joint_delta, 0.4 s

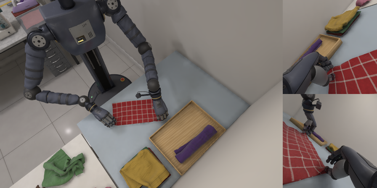R joints 22 44 -60 105 -37 -30 85, 545 -119 832, 56 22 -80, 74 30 60, 15, tips 15 34 124, 22 62 126, 3 66 126, -13 66 123, -29 69 110. L joints 40 17 -36 71 25 -57 14, 681 139 830, 7 -2 -100, -96 25 -7, 17, tips 15 -32 124, 22 -65 126, 3 -64 126, -14 -69 124, -30 -69 110. Torso joints 727. Base. Camera 987 -93 1835, -44 20 -88, 54 84 -8

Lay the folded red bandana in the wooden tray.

R515552496520543519499526t501484501i499513499m502509499r500509499l502508499 L508506505519507476501525t500514500i499490499m501489500r501494498l502492499 B500500500
